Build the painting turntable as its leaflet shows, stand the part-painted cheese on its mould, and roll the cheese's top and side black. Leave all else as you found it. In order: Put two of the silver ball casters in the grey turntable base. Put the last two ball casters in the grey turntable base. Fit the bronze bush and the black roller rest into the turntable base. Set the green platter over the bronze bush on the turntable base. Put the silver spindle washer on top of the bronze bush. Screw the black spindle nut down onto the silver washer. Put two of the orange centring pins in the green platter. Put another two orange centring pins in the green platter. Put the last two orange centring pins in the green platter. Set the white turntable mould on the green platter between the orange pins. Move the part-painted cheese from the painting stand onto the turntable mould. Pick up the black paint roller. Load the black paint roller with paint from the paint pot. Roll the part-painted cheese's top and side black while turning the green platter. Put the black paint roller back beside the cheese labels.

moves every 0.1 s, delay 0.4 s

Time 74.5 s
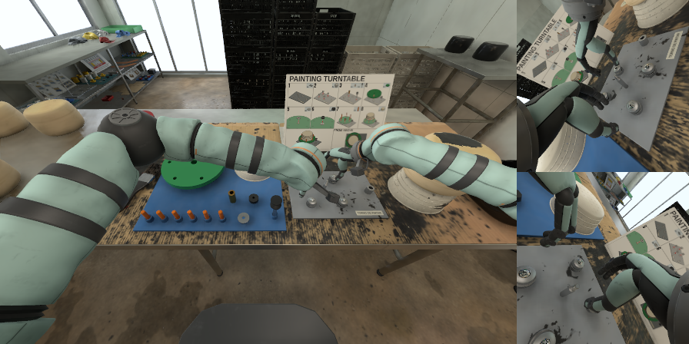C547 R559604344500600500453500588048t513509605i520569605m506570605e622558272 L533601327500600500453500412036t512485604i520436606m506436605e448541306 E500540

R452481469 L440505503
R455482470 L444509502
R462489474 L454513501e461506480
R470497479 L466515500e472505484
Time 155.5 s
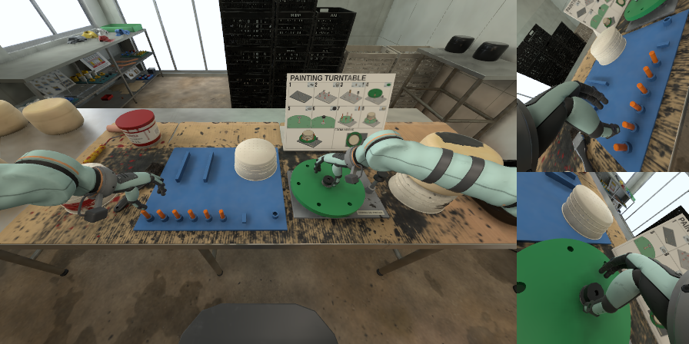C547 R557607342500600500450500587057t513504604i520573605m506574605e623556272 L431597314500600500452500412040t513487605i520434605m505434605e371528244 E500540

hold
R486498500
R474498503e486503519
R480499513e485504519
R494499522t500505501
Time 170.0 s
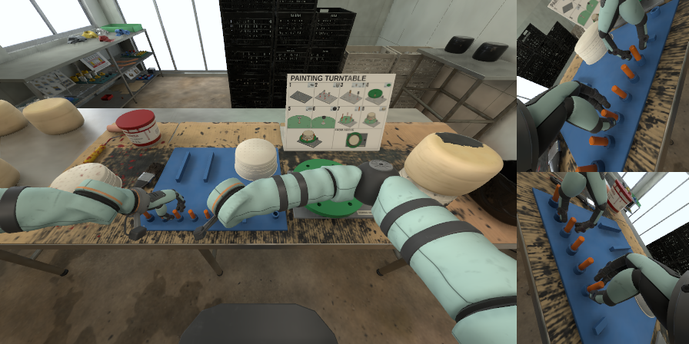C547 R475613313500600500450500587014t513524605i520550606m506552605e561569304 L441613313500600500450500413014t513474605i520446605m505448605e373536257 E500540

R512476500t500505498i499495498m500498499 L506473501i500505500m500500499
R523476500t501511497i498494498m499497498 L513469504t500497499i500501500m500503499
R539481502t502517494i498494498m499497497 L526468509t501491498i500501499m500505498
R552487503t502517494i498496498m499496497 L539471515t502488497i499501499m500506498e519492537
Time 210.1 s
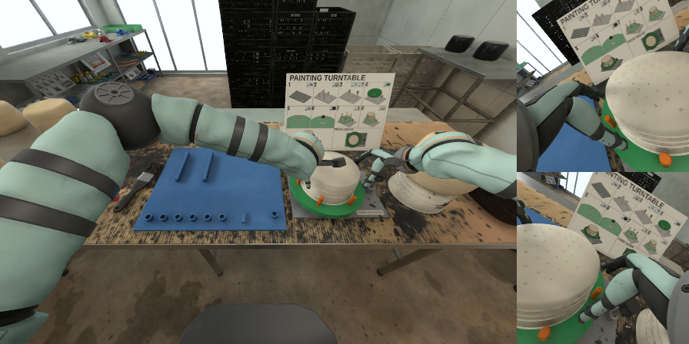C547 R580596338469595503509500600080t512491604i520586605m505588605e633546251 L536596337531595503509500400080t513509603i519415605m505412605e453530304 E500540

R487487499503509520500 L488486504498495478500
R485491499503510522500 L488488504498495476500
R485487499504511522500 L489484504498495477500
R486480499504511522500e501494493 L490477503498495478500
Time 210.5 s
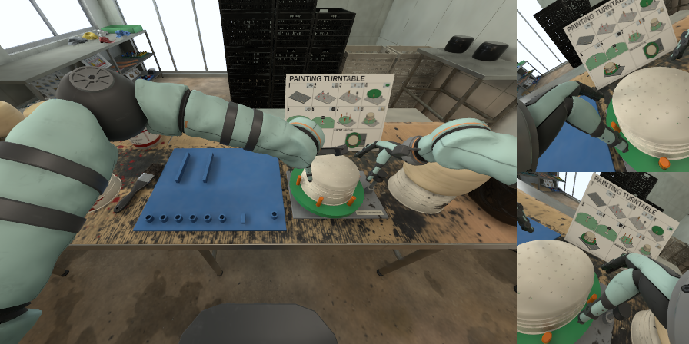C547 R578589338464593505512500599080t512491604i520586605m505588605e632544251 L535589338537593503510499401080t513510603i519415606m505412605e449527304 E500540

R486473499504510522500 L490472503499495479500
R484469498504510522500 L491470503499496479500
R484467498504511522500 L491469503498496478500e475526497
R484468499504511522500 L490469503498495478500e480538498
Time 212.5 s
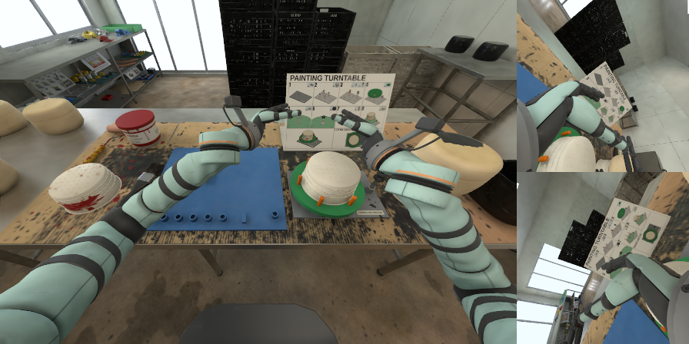C547 R549552340427480566557536574080t512491604i520586605m505588605e610600259 L520552347595481523515464408080t513510604i519415606m505412605e426592291 E500540

R498499499 L499499498
hold
hold
hold
B500498500
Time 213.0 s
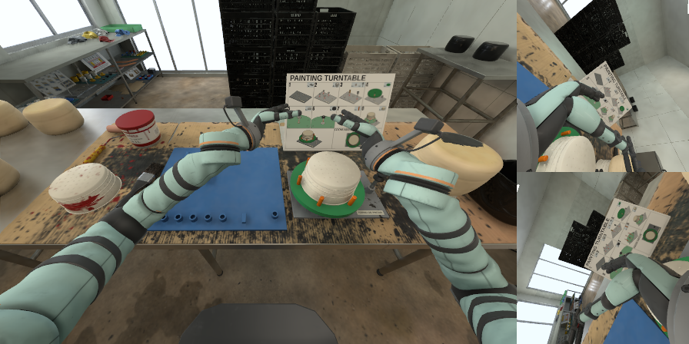C547 R549552340427480566557536574080t512491604i520586605m505588605e610601259 L521552347595481523515464408080t513510604i519415606m505412605e426592291 E500540

B499491500
B498482500
B498472501
B497463501
B496455500
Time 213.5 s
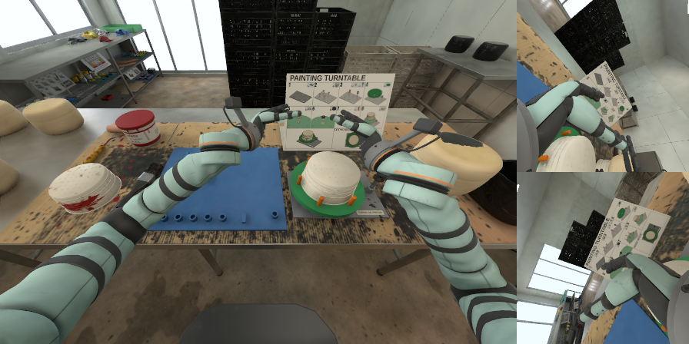C547 R548552340427480566557536574080t512491604i520586605m505588605e610601259 L521552347595480523515464408080t513510604i519415606m505412605e426592291 E500540

B496449500
B496443501
B495438501
B494435501
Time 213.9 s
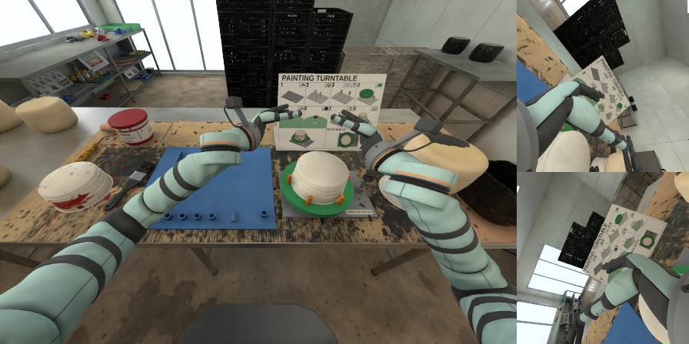C547 R549552340427480566557536574080t512491604i520586605m505588605e611601259 L521552347595480523515464408080t513510604i519415606m505412605e427592291 E500540

B494432501
B495432501
B495433501
B495435501
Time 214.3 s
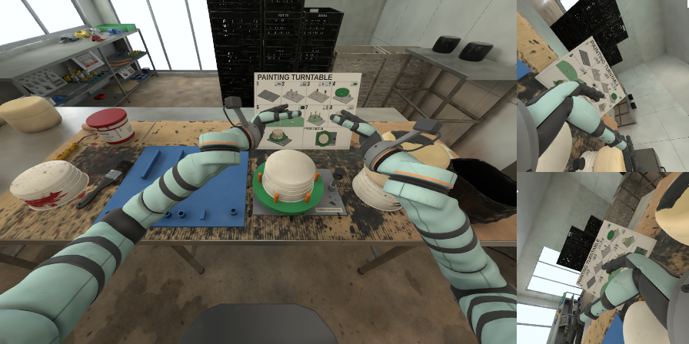C547 R548552340427480566557536574080t512491604i520586605m505588605e614601259 L521552347595480523515463408080t513510604i519415606m505412605e430592291 E500540

B495439501
B495444501
B496451501
B497458501
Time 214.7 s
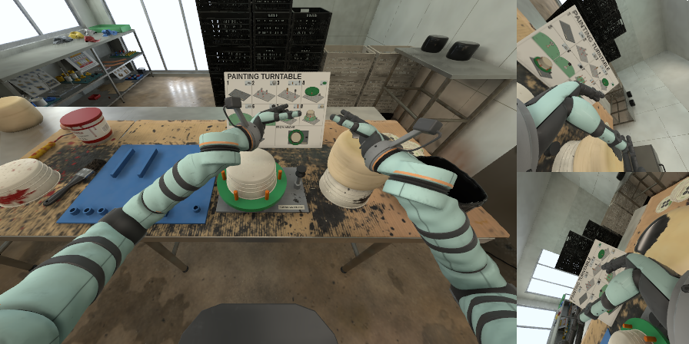C547 R548552340427480566557536574080t512491604i520586605m505588605e612601259 L520552347595481523515464408080t513510604i519415606m505412605e428592291 E500540

R496498500 B497466501
B497475500
B499484500
hold
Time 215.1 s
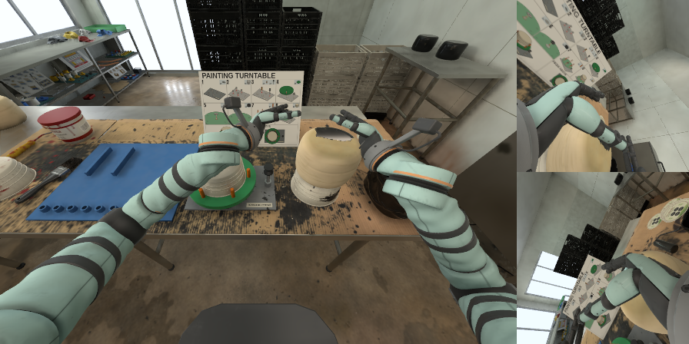C547 R548552340427480565557536574080t512491604i520586605m505588605e608601260 L520552347595481523515464408080t513510604i519415606m505412605e424592291 E500540

hold
hold
hold
hold
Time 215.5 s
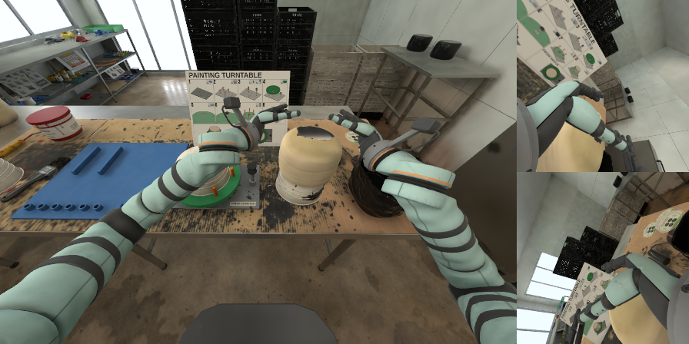C547 R548552341427480565557536574080t512491604i520586605m505588605e608601260 L520552347595481523515464408080t513510604i519415606m505412605e424592291 E500540

hold
hold
hold
hold
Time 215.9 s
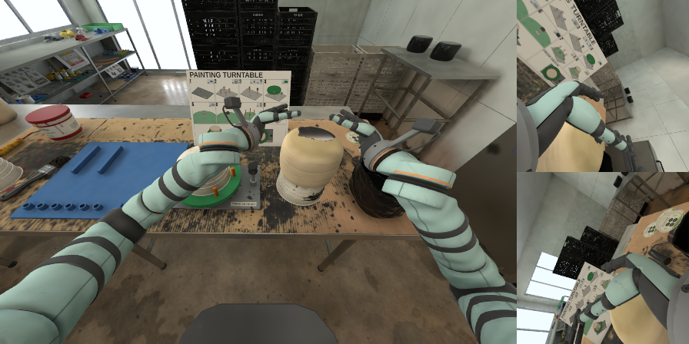C547 R548552340427480566557536574080t512491604i520586605m505588605e610601260 L520552347595480523515463408080t513510604i519415606m505412605e426592291 E500540

Lt503498501i501494498m500499500
Lt521486502i503485493m500492499
Lt543457494i506475486m500476494
Lt544432477i507471480m500466485
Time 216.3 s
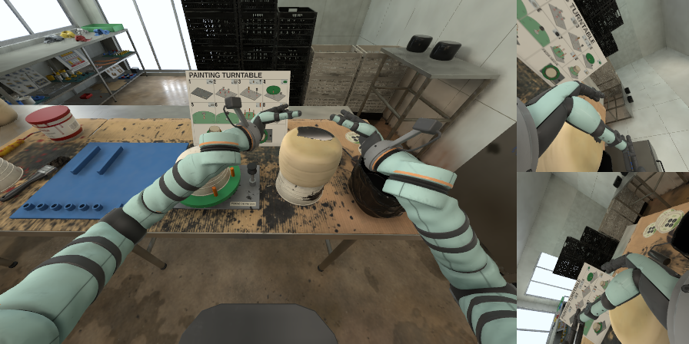C547 R548552340427480566557536574080t512491604i520586605m505588605e609601260 L520552347595481523515464408080t513510604i519415606m505412605e425592291 E500540

Lt526432469i507475479m500468480
Lt505452473
Lt498479486i502492490m500489489
Lt495491494
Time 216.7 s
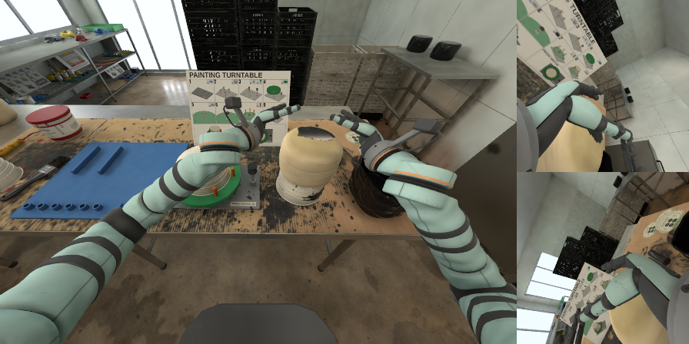C547 R548552340427480566557536574080t512491604i520586605m505588605e609601260 L520552347595481523515464408080t533497605i522404601m505403604e426592291 E500540

Lt496496499
Rt504502501i501505498m500501500 Lt498497499
Rt521512502i503515494m500508499 Lt499498499
Rt543541494i505523487m500524493
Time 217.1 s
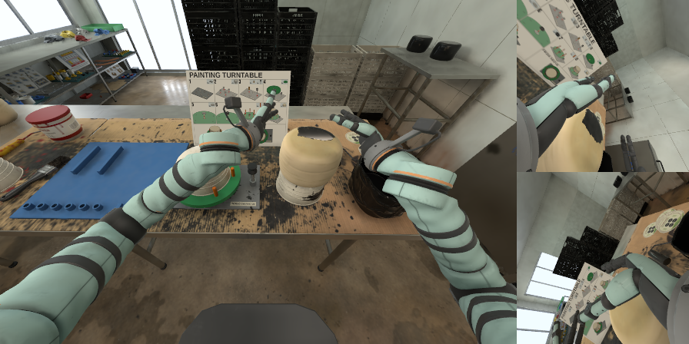C547 R548552340427480566557536574080t512491604i520586605m505588605e609601260 L520552347595481523515464408043t561431575i528379581m505371585e426592291 E500540

Rt544567477i508532476m500534485
Rt527568470i507524480m500532481
Rm500520485
Rt496524486i502509490m500511489
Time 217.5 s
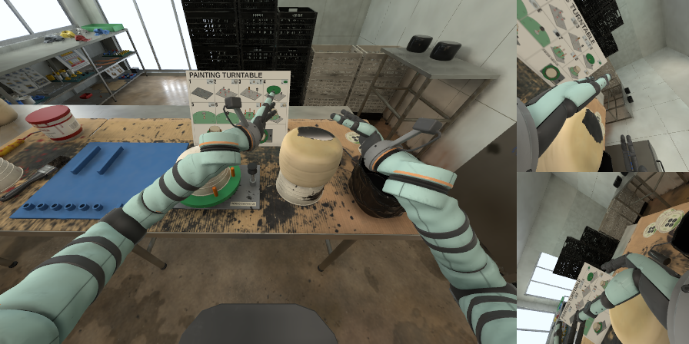C547 R548552340427480566557536574080t524496605i521592603m505593605e609601260 L520552347595481523515464408040t558427573i528380581m505368582e426592291 E500540

Rt495511494
Rt497506496
R501510496t498503498e493513490 L501510497e505513492
R503530493e479534470 L503530493500501500500e513534477
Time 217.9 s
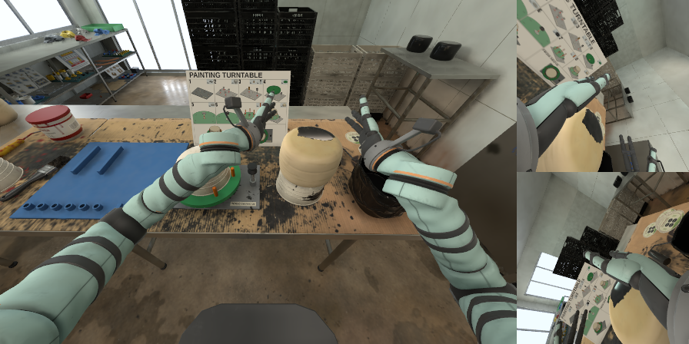C547 R548552340427480566557536574045t562566578i528618584m505629586e609601260 L520552347595481523515464408040t557426573i528380581m505368582e426592291 E500540

R504544490500501500500e468544455 L505543490e519545464
R505547489e463540450 L505546489e516540462
R505547492500501500500e469529453 L505547493500501500500
R503547499500501500500e481516463 L505548499
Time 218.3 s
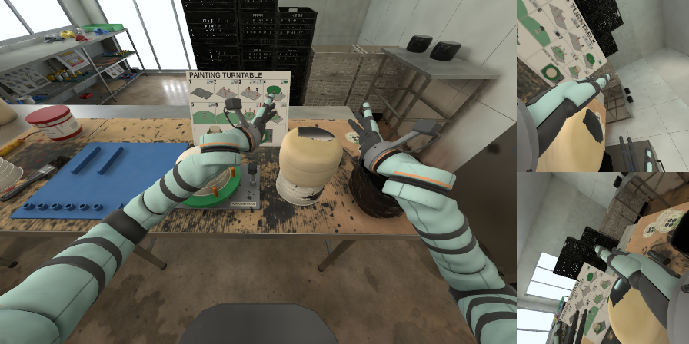C547 R549556340427480565557536574041t558573573i529622579m505632582e606608253 L521556346595481523514464408040t557427573i528380581m505368582e428599286 E500540

R501544505e490508475 L504545504
R500538507e493505484 L504538505
R497528506e492504492 L505528503
R492517504e490504499 L508518500
